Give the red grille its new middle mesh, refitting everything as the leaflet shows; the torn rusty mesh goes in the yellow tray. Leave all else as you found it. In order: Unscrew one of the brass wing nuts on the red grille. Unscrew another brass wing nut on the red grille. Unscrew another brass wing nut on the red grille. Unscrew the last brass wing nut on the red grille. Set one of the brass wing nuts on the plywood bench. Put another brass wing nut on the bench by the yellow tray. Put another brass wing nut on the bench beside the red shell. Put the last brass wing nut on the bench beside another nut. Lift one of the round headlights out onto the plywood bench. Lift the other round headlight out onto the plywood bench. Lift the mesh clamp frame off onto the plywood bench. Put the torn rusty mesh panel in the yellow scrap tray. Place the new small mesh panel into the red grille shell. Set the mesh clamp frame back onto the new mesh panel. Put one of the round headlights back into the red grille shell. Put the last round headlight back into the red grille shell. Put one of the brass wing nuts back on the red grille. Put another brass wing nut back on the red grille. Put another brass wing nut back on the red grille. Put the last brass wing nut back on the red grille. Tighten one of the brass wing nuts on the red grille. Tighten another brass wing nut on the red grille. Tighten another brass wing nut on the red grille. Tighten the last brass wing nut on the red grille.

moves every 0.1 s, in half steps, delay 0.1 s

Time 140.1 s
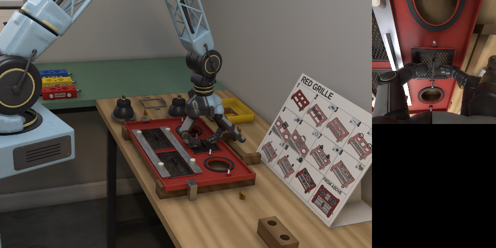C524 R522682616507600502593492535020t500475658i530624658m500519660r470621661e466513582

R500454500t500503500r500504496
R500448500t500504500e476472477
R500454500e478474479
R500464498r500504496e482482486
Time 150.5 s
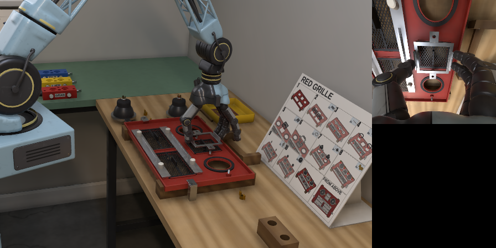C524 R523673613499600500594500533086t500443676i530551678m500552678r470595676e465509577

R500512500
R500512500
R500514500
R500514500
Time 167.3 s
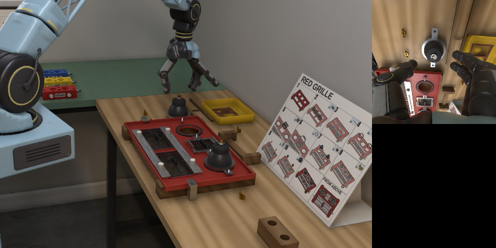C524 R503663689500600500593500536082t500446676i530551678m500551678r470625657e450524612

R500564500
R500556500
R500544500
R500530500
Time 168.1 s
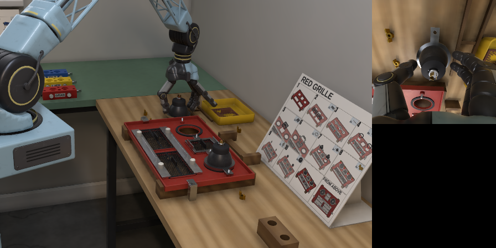C524 R503681689500600500593500536082t500446676i530551678m500551678r470625657e454534618

Rt500502500i500498500m500498500
Rt500505500i500495500m500495500
Ri500495500
Rt500505500i500495500m500495500
Rt500505500i500495500m500495500
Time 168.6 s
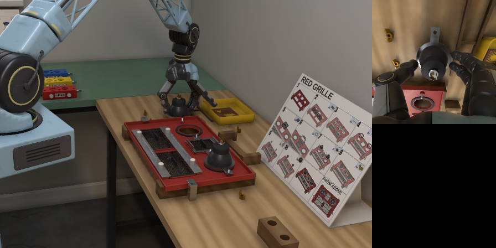C524 R503681689500600500593500536075t500450676i530548678m500548678r470625657e454534618

Rt500505500i500495500m500495500
Rt500505500i500495500m500495500
Rt500505500i500495500m500495500
Rt500499500i500495500m500495500
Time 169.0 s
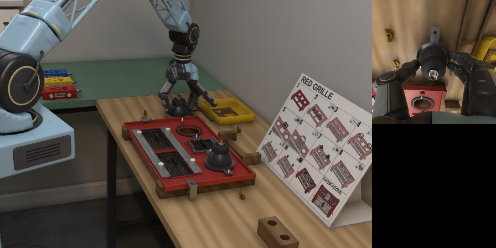C524 R503681689500600500593500536065t500454676i530542678m500543678r470625657e454534618

Rt500499500i500495500m500500499
Ri500495500
Ri500495500
Ri500495500
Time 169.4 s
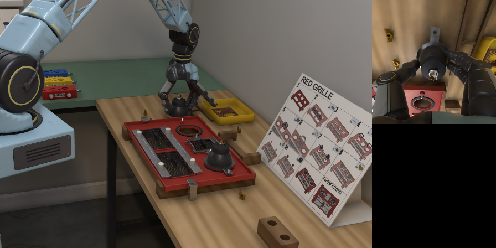C524 R503681689500600500593500536065t500454676i530536678m500542678r470625657e454534618

Rt500505499i500497499m500497500
Rt500516497i500490497m500489498r500497503
Rt500526494i500482495m500481497r500493506
Rt500528493i500480494m500480496r500491508
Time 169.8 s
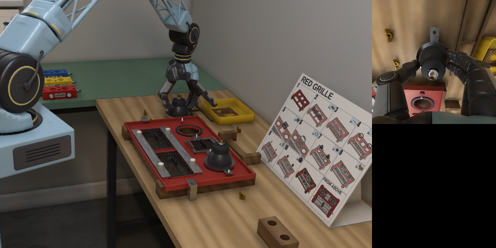C524 R503681689500600500593500536062t500455675i530534678m500541677r470624658e454534618

Rt500528493i500479494m500478496r500492506
Ri500479494r500492506
Rr500493505
hold
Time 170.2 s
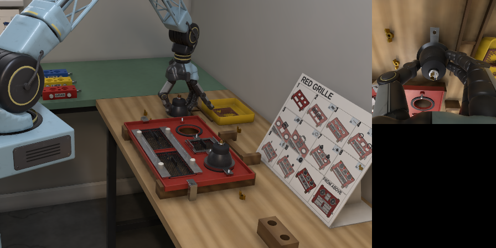C524 R503681689500600500593500536060t500457675i530533677m500540677r470611668e454534618

hold
R500492500
R500480500
R500460498
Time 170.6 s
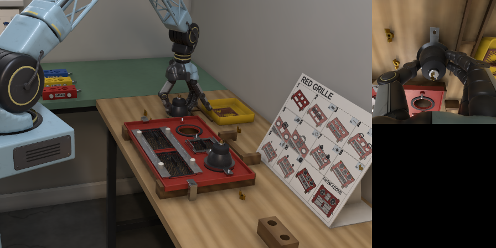C524 R503681689500600500593500536060t500457675i530533677m500540678r470606672e454534618

R499442494
R502428478
R508426461
R513450435
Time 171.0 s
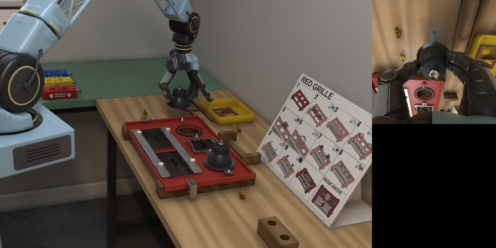C524 R503670687500600500593500536060t500457675i530533677m500540678r470606672e452526613

R515480415
R517496405
R517498404
R515498405500502500500
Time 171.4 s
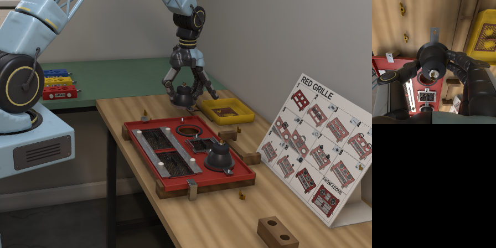C524 R507663670500600500593500536060t500457675i530533677m500540678r470606672e452517602

R514498407
R514504407e516478450
R515510415
R509524445
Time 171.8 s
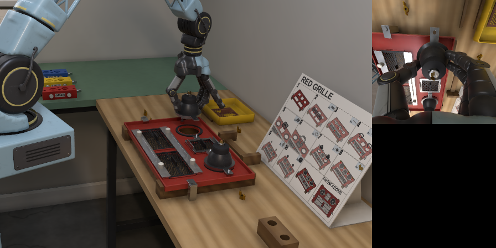C524 R511664650500600501594499535060t500457675i530533677m500540678r470606672e454511591

R502532478
R501524496
hold
hold
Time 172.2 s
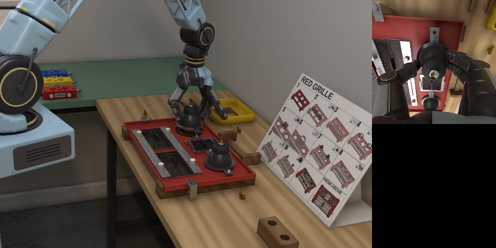C524 R512669642500600500594500535060t500457675i530533677m500540678r470606672e458512590

hold
R500502502500502500500
R498504502498504500500i500479495m500477495r500502499
R498506502
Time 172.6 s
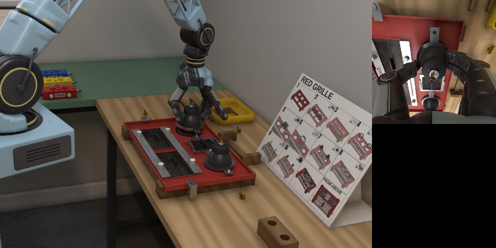C524 R512669642500600500594500534060t500457675i530533677m500540678r470606672e458512590

R498506502
R500506500
R500506500
R500508500
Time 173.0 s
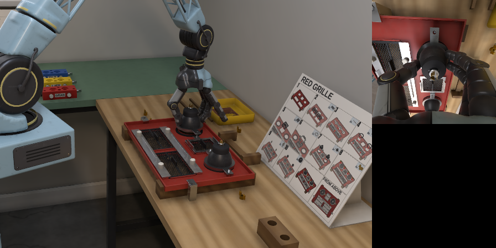C524 R512671642500600499594500533060t500457675i530533678m500540678r470608671e458513591

R500510500
R500512500
R500512500
hold
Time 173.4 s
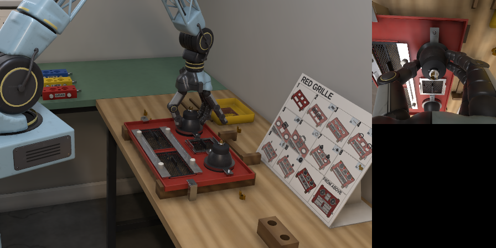C524 R512674642500600499594500533060t500457675i530533678m500540678r470608670e459514593

R500502498
hold
hold
R500498500500500500500
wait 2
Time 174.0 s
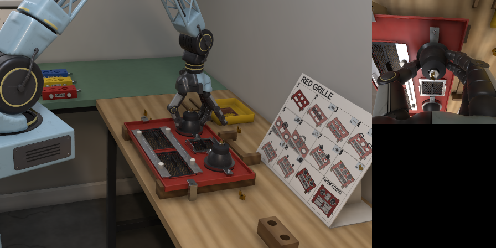C524 R512674642501600500594499533060t500457675i530533678m500540678r470608670e459514593

hold
R500502500t500517497i500487497m500486497
Rt500503500i500498500m500498500
R498502500t500499500i500501500m500501500
R498504500
Ri500501500m500501500
Rt500499500
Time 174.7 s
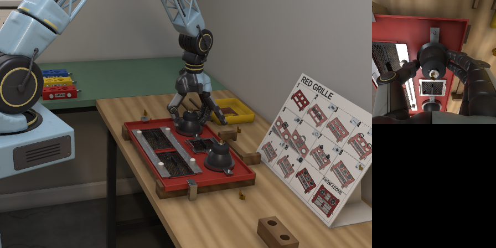C524 R512675642501600500594499533064t500455676i530535678m500542678r470608670e459514593

Rt500496500i500504500m500504500
Rt500492500i500512500m500508500r500508495
Rt500489500i500519499m500511500r500508494
Rt500493500i500514500m500506500r500507495
Rt500498500i500506500m500501500r500505496
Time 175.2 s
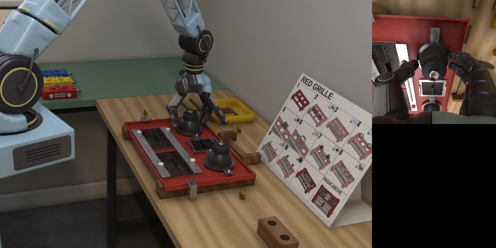C524 R512675642501600500594499533077t500448676i530546678m500549678r470612667e459515593

Rt500501500i500499500m500499500r500505496
Rt500502500i500498500r500505496
Rr500505496
Rr500505496
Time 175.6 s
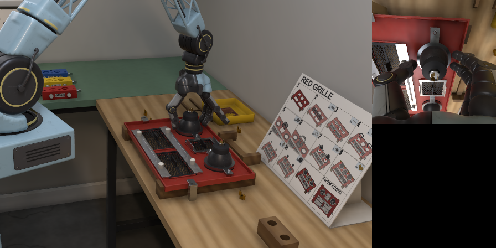C524 R512675642501600500594499533081t500446676i530551678m500551678r470616664e459515593

Rr500505496
R500490500r500505495
R500466500r500505495
R500442498
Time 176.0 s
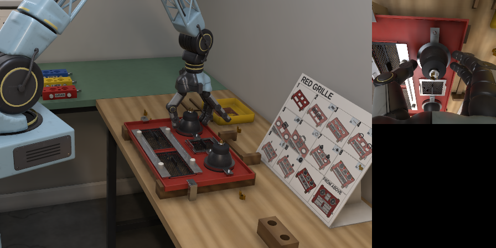C524 R512673642501600500594499533081t500447676i530550678m500551678r470620661e459514593

R500428498
R500426498
R500432500
R500448500
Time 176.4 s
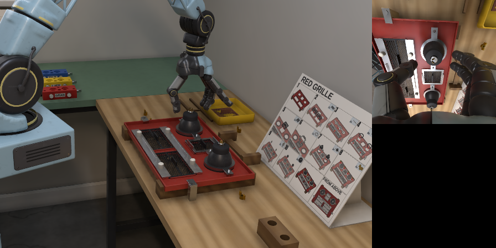C524 R512658642501600500594499533081t500447676i530550678m500551678r470620661e453507587

R500474500
hold
hold
hold
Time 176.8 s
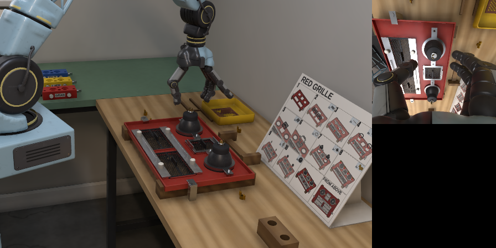C524 R512653642501600500594499533081t500447676i530550678m500551678r470620661e450504584

Rt500499500i500502500m500501500
Rt500491503i500516501m500509502
Rt500477504i500538498m500523503
Rt500467501i500551492m500530501r500503497
Rt500470498i500555480m500529498
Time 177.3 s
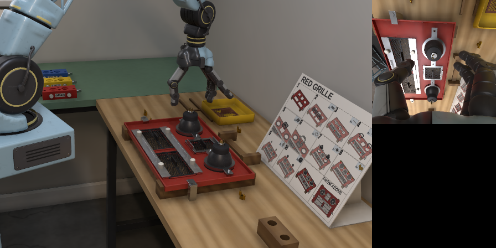C524 R512653642501600500594499533111t500433679i530577679m500567681r470620661e450504584

Rt500480497i500534483m500518497r500503497
Ri500518487r500503497
Rt500496498i500508493r500503497
Rt500499499r500503497
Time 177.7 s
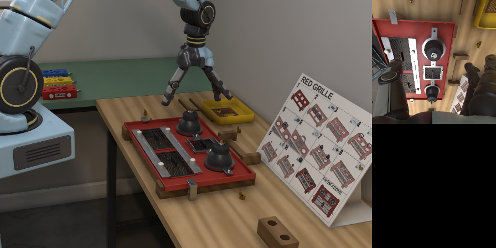C524 R512653642501600500594499533152t500408677i530620660m500590678r470617663e450504584

R495500507t500502499m500498499r500508493
R480504527t500505500m500494500
R464512550t500508500m500491500
R450522567t500510500m500490500
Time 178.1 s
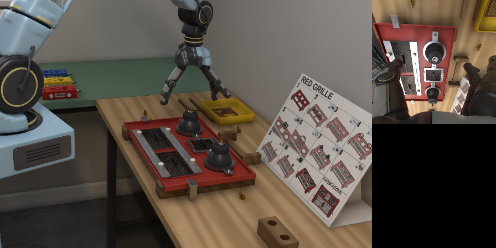C524 R509654646501600500594500533150t500412676i530624657m500585678r470621661e450504585

R444532577500498500500t500510500m500490500
R443540580t500509500m500490500
R443544580500498500500t500507500m500490500
R442546578502496500500t500506499m500489499
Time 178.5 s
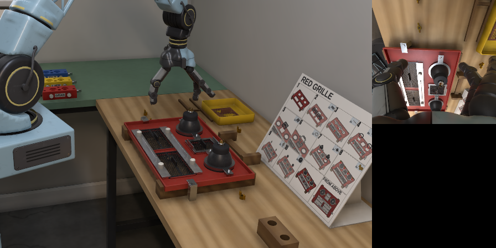C524 R497661662500600499594500534125t500423677i530624657m500572678r470622660e446509596

R442546576t500506499m500489499
R444546575502498500500t500507499m500489500
R444546577t500508500m500489501
R444546577502498500500t500509500m500489501
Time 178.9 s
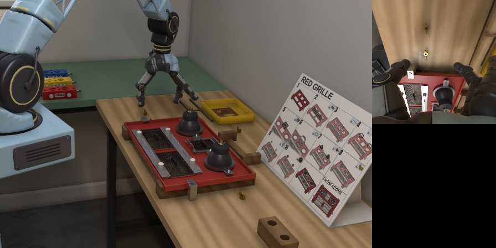C524 R484672679500600499593500536105t500431676i530624657m500559678r470622660e443517608

R447544571t500509500m500488499
R460538555502498500500t500509500m500489493
R475528536t500509500m500489488
R489512514t500509500m500490485
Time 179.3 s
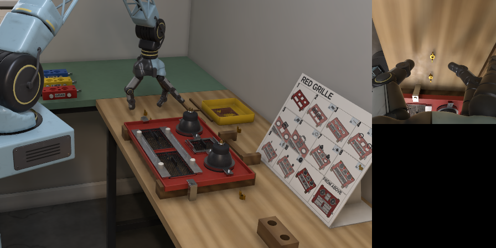C524 R473681692500600499593501537080t500440676i530624657m500544674r470622659e439526620

R497502504t500509500m500490488
Rt500509496m500490493
Rt500510491m500490497
Rt500511487m500490500
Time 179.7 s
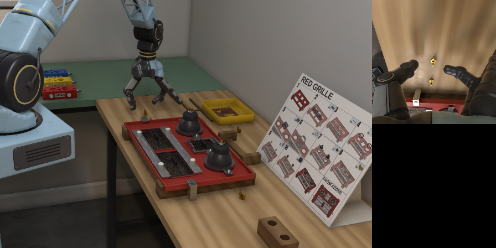C524 R472682694500600500593500537056t500451674i530624657m500531660r470622659e439528621

Rt500511485m500495500
Rt500510489m500495500
Rt500509495
Rt500507499m500497500
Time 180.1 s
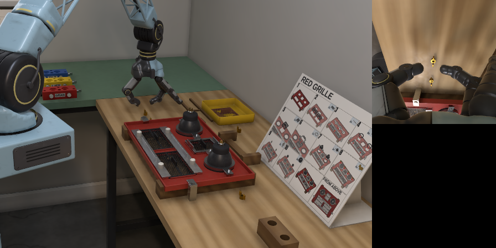C524 R472682693500600500593500537034t500466658i530624657m500523660r470622659e439528621

Rt500506500
Rt500505500
Rt500506500
hold
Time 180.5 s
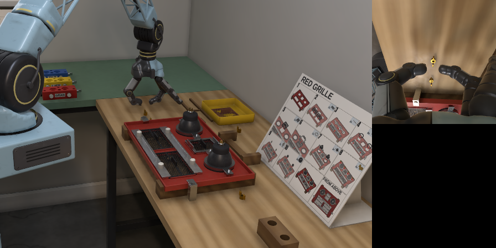C524 R472682693500600500593500537025t500472657i530624657m500521660r470622659e439528621

Rt500500501m500499500
Rt500503499i500497503m500493497r500501499
Rt500501500i500501500m500500501r500503497
Rt500502500m500502501r500504496
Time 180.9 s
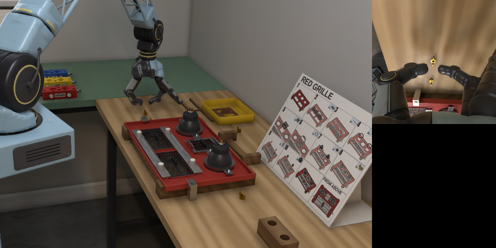C524 R472682693500600500593500537018t500475658i530623658m500517659r470622660e439528621

hold
Rt500501500
hold
R500504498
R501516496500504500500
